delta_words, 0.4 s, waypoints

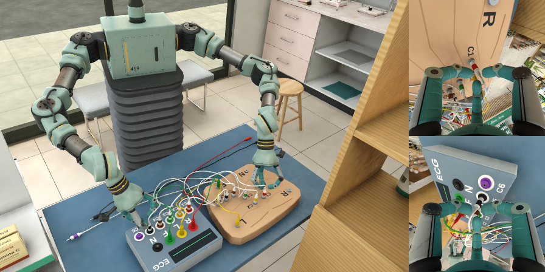R -152 823 618, 45 88 -12, -22 24 95, 20, tips 0 -18 133, 15 9 132, -16 9 132. L 252 839 789, 5 88 -47, 91 -23 -35, 20, tips 0 19 133, 15 -9 132, -15 -9 133. Base. Camera 929, 2 61 79, 100 -4 0

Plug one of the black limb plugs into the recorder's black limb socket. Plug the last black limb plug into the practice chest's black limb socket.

R left 43 up 30 away 21 tipnear 2 ccw 5 tipleft 5 open 1t500500500i501500500m500500500 L up 29 away 55 tipaway 2 cw 1 open 1t500499499i501500500m499500500 B500500500
